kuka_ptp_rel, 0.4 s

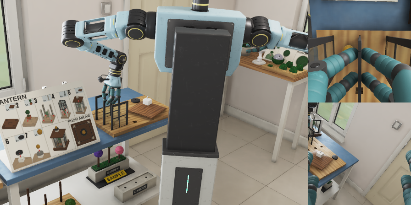R joints 27 79 -36 85 -14 70 147, 490 -314 446, 30 95 -12, 88 -22 43, 112, tips 19 -66 131, 19 66 131, -19 66 131, -19 -66 131. L joints 33 78 -71 115 -119 74 87, 303 373 143, -14 15 -98, 72 70 0, 1, tips 19 8 132, 19 -9 132, -19 -9 132, -19 9 131. Torso joints 841. Base. Camera -1341 139 879, 91 1 -41, 3 -100 5

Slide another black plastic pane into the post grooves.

R: PTP_REL {A1 -0.09, A2 0.11, A3 0.02, A4 0.06, A5 0.12, A6 0.00, A7 -0.10}
L: PTP_REL {A1 3.30, A2 6.90, A3 3.45, A4 9.07, A5 4.10, A6 4.97, A7 -6.57}
L: GRIP(0.0)
L: SET_thumb({thumb_x 0.0, thumb_y -12.2, thumb_z -7.7})
L: SET_index({index_x 0.0, index_y 19.0, index_z -12.5})
L: SET_middle({middle_x 0.0, middle_y 19.3, middle_z -12.6})
L: SET_ring({ring_x 0.0, ring_y -19.1, ring_z -11.7})
